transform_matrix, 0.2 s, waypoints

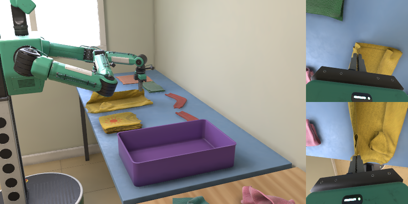R 467 108 132, -5 18 -98, 19 -96 -19, 2. L 754 139 65, -2 11 -99, 5 -99 -11, 4. Base. Camera 166 -1900 740, 30 89 -34, 95 -32 -2
right matrix: 0.981 0.189 -0.054 0.467 0.196 -0.963 0.184 0.108 -0.017 -0.191 -0.981 0.132; gripper: 0.002
left matrix: 0.999 0.048 -0.016 0.754 0.049 -0.993 0.111 0.139 -0.011 -0.112 -0.994 0.065; gripper: 0.004
base: 0.000 0.000 0.000

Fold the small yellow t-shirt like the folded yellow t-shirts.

right matrix: 0.966 0.244 -0.084 0.467 0.257 -0.938 0.233 0.087 -0.022 -0.246 -0.969 0.126; gripper: 0.000
left matrix: 0.999 0.048 -0.014 0.755 0.049 -0.989 0.137 0.129 -0.007 -0.137 -0.990 0.064; gripper: 0.006
